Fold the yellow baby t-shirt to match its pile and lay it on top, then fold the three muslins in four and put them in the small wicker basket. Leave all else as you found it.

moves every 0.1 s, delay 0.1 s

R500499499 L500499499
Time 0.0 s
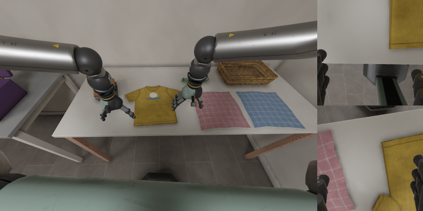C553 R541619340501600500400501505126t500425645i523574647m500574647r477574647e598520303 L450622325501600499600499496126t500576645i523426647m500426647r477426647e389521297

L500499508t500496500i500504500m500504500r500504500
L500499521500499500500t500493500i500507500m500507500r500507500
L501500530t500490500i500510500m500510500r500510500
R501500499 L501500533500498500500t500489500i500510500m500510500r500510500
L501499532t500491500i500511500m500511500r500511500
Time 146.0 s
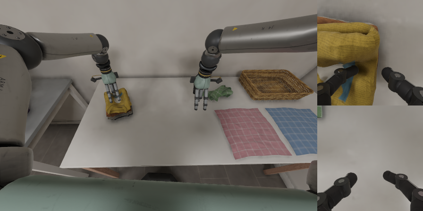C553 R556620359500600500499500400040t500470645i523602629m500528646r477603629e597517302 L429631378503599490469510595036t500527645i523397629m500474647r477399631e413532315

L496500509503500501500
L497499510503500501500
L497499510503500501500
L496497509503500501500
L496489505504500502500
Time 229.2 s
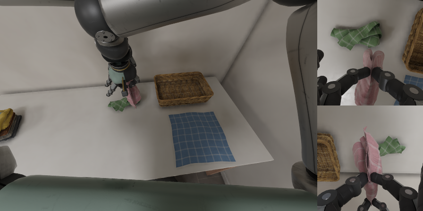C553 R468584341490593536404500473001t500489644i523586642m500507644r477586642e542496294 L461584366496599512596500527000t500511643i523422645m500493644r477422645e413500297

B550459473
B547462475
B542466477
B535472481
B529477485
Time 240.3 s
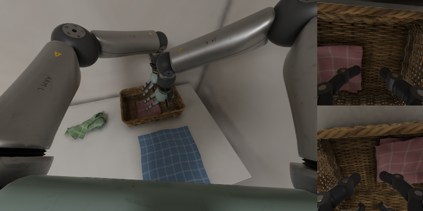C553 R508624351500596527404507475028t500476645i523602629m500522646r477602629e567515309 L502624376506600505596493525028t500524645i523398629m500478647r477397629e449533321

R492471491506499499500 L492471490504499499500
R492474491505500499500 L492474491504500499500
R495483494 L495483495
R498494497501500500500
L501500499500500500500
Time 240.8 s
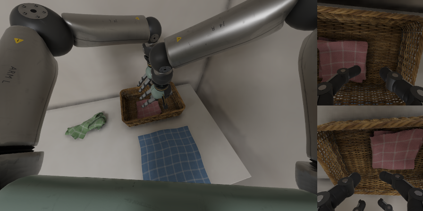C553 R505612348501594535404510475028t500476645i523602629m500522646r477602629e565506305 L498612373508599511596489525028t500524645i523398629m500478647r477397629e438524319

hold
hold
hold
B493501501
L500499499 B482504502
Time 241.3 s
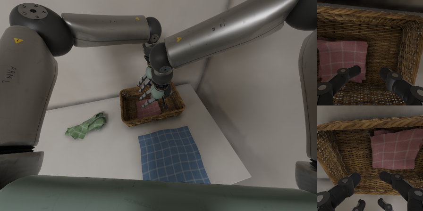C553 R505613348501593536404510475028t500476645i523602629m500522646r477602629e565506305 L498612373508599511596489525028t500524645i523398629m500478647r477397629e437524318

R500498497 B469507503
B457510504
B449511505
B443513505
B440513506
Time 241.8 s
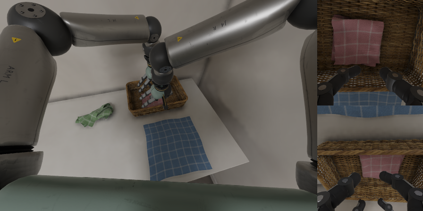C553 R505612348501593536404510474028t500476645i523602629m500522646r477602629e566505308 L498612373508599511596489525028t500524645i523398629m500478647r477397629e438524321

B439513506
B442513506
B446512505
B455510504
B466507504
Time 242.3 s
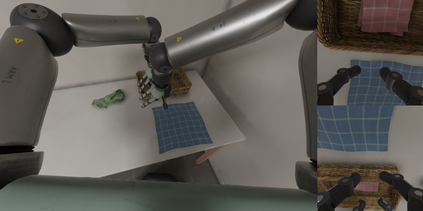C553 R505612349501593536404511475028t500476645i523602629m500522646r477602629e566506308 L498612374508599511596489525028t500524645i523398629m500478647r477397629e438524322

B477505503
B490502501
hold
hold
hold
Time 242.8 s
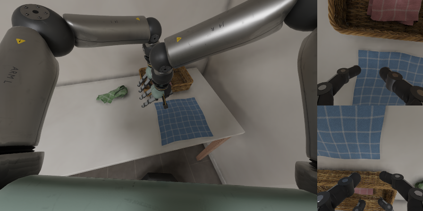C553 R505613349501594535404510475028t500476645i523602629m500522646r477602629e565506305 L498613374508599511596489526028t500524645i523398629m500478647r477397629e438525319

hold
hold
hold
hold
hold
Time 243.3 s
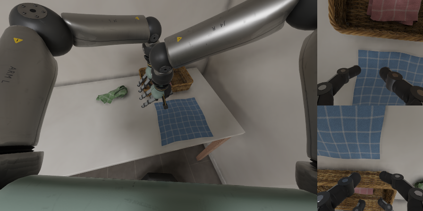C553 R505612348501593536404510475028t500476645i523602629m500522646r477602629e565505305 L498612373508599511596489525028t500524645i523398629m500478647r477397629e437524319

R513502496497493499500t500497500m500503500 L498502490499493500500t500503500m500497500
R525503493494487498500t500493500m500507500 L495503480498486501500t500506500m500494500e494499499
R531504492493484498500 L494504476497483501500t500506500m500494500e494496498
R532504492492484497500 L494504477497483501500t500505500e494496498
R531505492492484497500 L493505478497483501500e494498499
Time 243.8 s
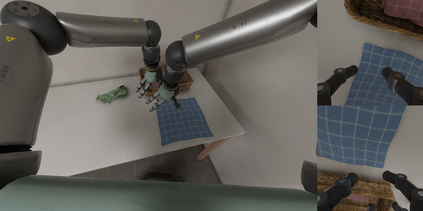C553 R515614346497596527411510456039t500471645i523602629m500528646r477602629e574505304 L496614366505599509589491544038t500529645i523398629m500473647r477397629e434523318

R529505493492484497500 L493505479497483500500e495496498
R528505493492484497500 L493506478497483500500
R529505493493485497500e521507497 L493505478497483501500
R530505493493485497500e523511498 L493505477497483501500e495501500
R530505493492485497500e522515499 L494505478497483501500e496497498
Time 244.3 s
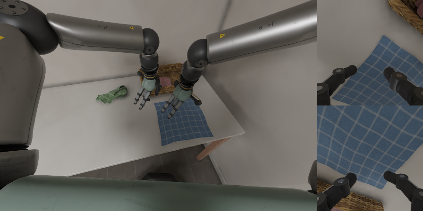C553 R532618342497599512428506430042t500469645i523602629m500529646r477602629e588507301 L492618354501600505570496571041t500531645i523398629m500471647r477397629e430522317

R529505493492484497500e519515500 L494505478496484500500e495499499
R528505492493484497500e514509499 L495506478497484500500
R524507490496484498500e515509497 L501507476498483500500
R520508488500485499500e520513495 L509508474499483500500
R520509486501485499500e523515494 L513508473500483500500
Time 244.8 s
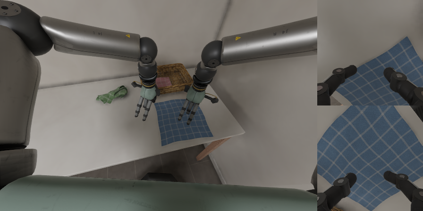C553 R546621337499600500452500412042t500469645i523602629m500529646r477602629e599513299 L491621342500600500544500590041t500531645i523398629m500471647r477397629e427523316

R520508487501485499500e522516494 L514509473501484500500e510503503
R520509487501484499500 L514509473501483500500e514499502
R519509487501484500500 L514509473500483500500e514500502
R519509486501485500500e520511489 L513509473500483499500
R519508487501485500500e521516489 L513509473500483499500
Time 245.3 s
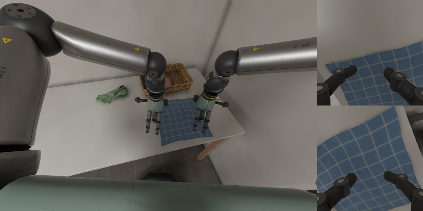C553 R557627331500600502480502402042t500469645i523602629m500529646r477602629e611519294 L499626328500600501514499599041t500531645i523398629m500471647r477397629e431524318

R519508487501484499500e519513489 L513508473500483500500
R519509487501484499500 L513509474501484500500
R519509487501485500500e518512486 L513509474501484500500
R518509487501486500500e519517486 L512509475500484499500e518505501
R514514488500491500500e514517491 L508514479500490499500e518500499
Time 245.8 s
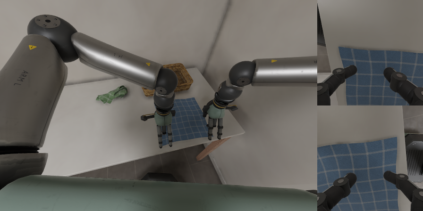C553 R568632324499600503510503401042t500469645i523602629m500529646r477602629e623526287 L506632314499600502483498598041t500531645i523398629m500471647r477397629e440529320

R509519488e508516496 L503520485e514505501
R506521490e507519498 L500522488
R505521490e509521496 L500521489
R504513493e504514498 L500512493
Re500505500 L500503497
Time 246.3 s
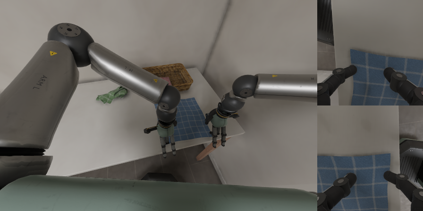C553 R573643318499600502515503401042t500469645i523602629m500529646r477602629e629536282 L508642306500600502477498597041t500531645i523398629m500471647r477397629e447533321

hold
hold
hold
hold
R499499500 L499500500
R498499500
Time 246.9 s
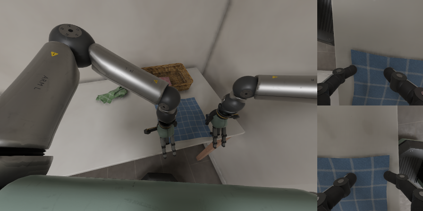C553 R573642318499600503515503401042t500469645i523602629m500529646r477602629e629537282 L508642306500600502477498597041t500531645i523398629m500471647r477397629e447534321

hold
hold
hold
R500505498 L499505499
R500511497 L499511498
R499514497 L499515497
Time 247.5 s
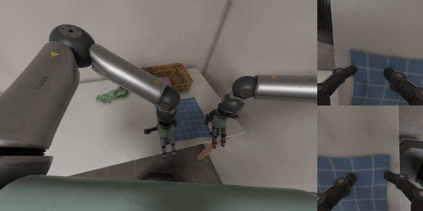C553 R573643318499600503515503401042t500469645i523602629m500529646r477602629e629537283 L508643307500600502477498597041t500531645i523398629m500471647r477397629e447534321

R499513497e501512502 L499513498
R499508498e501513501 L499508498500500500500
R499504498e500510501 L499504498
R500502499e499507501 L499503499
R500502499m500500501 L498503500500500500500m500498500
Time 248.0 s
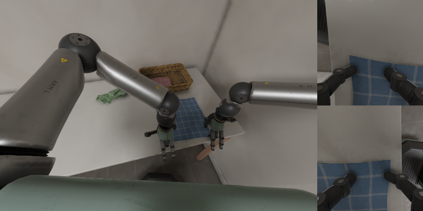C553 R573649317499600503515503401042t500469645i523602629m500529646r477602629e629543283 L508649306500600502477498597041t500531645i523398629m500472647r477397629e448539322

hold
Lm500497501
Rm500501502
Rm500501501 Lt500499500m500499501
Rt500504500i500499501m500496500r500499501 Lt500495499i500502501m500505500r500501501
Rt500501500i500501500m500500501r500500499 Lt500491498i500506505m500512498r500504504
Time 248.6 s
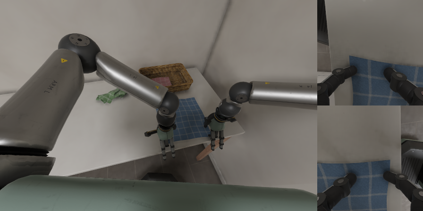C553 R573649318499600502515502401041t500469645i523602629m500528646r477602629e630543284 L508649306500600501477499597041t500531645i523398629m500472646r477397629e448539322

Rt500503500m500497500r500499500 Lt500489497i500506505m500516496r500507506
R499502500t500506499i500496503m500491499r500496503 L499502500t500490498i500506505m500514497r500507506
Rt500502500i500499500m500498501r500501499 Lt500492499i500506505r500506505
Rt500502500m500498501r500501500 Lt500495500i500507505m500502501r500507505
Rt500499501i500503498m500503502r500502499 Lt500498501i500507504m500498502
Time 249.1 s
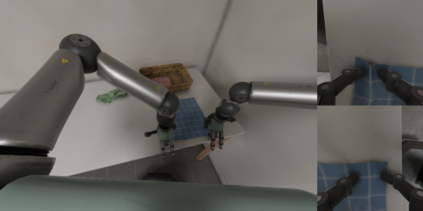C553 R573649318499600502515502401031t500474645i523600631m500523645r477600631e630543283 L508650306500600502477498597014t500520643i523405635m500488642r477404635e448539322

Rt500501500m500502501r500501499 Li500505503m500497502r500503502
Rm500500501 Lt500501501i500499499m500496502r500497498
Rt500505499i500497503m500495500r500498501 Lt500504501i500492495m500493502r500492494
Rt500501500i500499500m500500501r500501499 Lt500506502i500487490m500490503r500492494
Rt500504499i500499501m500497500r500500501 Lt500507502i500489491m500490503
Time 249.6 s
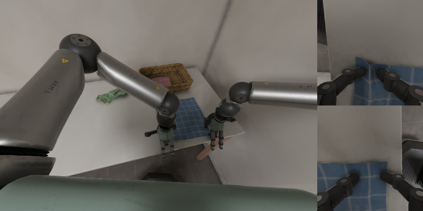C553 R573649318499600502515502401029t500475645i523603629m500522645r477602630e630543283 L508649306500600502477498597014t500519643i523409638m500486644r477406636e449539322

Rt500507498i500497502m500492498r500497503 Lt500507502i500493494m500489503r500496497
Rt500508498i500495504m500491498r500494505 Lm500489503r500496496
Rt500506499i500493505m500494499r500494505 Lt500506501m500489503r500496496
Rt500503500i500494505m500499501r500494505 Lt500505501m500489503
Ri500495504m500502502r500494504 Lt500501501m500495503
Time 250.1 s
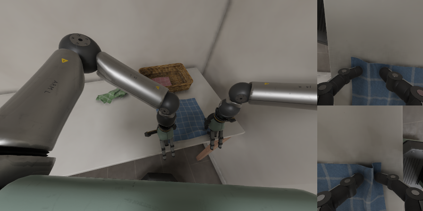C553 R573650318499600503515503401014t500482643i523596635m500513643r477597633e630543283 L508649306500600502477498597026t500524645i523398629m500480645r477401633e448539322

Rt500499501i500499500m500503502r500498501 Lt500496499i500501501m500502500r500497497
Rt500497501i500506495m500506502r500505496 Lt500491498i500503503m500509498r500499499
Rt500495501i500508493m500508502r500510492 Lt500488496i500506505m500514496r500503502
Rt500495501i500509492 Lt500489497i500506505r500505504
Rt500495502i500506495m500509503 Lt500493499i500506505m500506499r500505504
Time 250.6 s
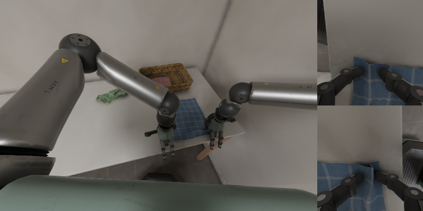C553 R573650318499600503515503401016t500481644i523597634m500515644r477598633e630543283 L508649306500600502477498597016t500520644i523400631m500487644r477404635e448539322

Rm500509503 Lt500497500i500506505m500500501r500503502
Rt500496501m500509503 Lt500500501i500507505m500497502
Rm500509503 Li500507504m500496502r500499499
Rm500509503 Lt500501501i500503502m500496502
Rt500501500 L499500499t500502502m500496502
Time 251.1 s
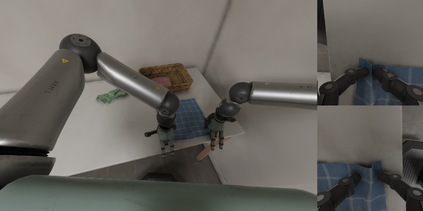C553 R573649318499600503515503401025t500476645i523603629m500518645r477602629e630543283 L508650306500600502477498597006t500515643i523410639m500491644r477410639e449539322

Rm500509504 Li500497498m500496502r500498498
Rm500510504 Li500496497r500498498
Li500494496r500496497
Rt500502500m500507503 Li500494496r500496497
Rt500503499i500499501m500499500 Lt500502501i500496497m500496502r500496497
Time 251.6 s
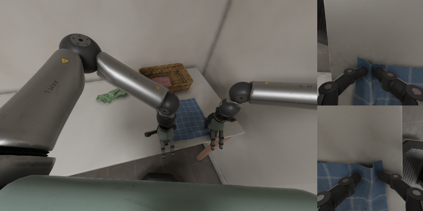C553 R573649318499600503515503401025t500477645i523603629m500519646r477602629e630543283 L508649306500600502477498597008t500515644i523407637m500489645r477407636e449539322

Rt500501500m500501501 Lt500504501i500496496m500494502r500495496
Rt500501500m500500501 Lt500505501i500494495m500493502r500494495
Rt500501500 Lt500506501i500494495m500492502r500494495
Rm500502501 Lt500506501m500492502
Lt500503501
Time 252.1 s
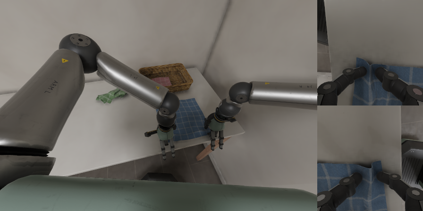C553 R573649318499600502515503401021t500479645i523602630m500518646r477602629e630543284 L508649306500600502477498597013t500517644i523398630m500487645r477399631e448539322

Rt500502500m500500501 Lt500503501
Rt500505498i500498502m500494498r500498502 Lt500498500i500499499m500501500r500501501
Rt500509497i500494505m500488496r500495505 Lt500494498i500502501m500508498r500506505
Rt500510496m500486495r500494505 Lt500490497i500505504m500513496
Ri500494505r500494505 Lt500491497i500507506r500506505
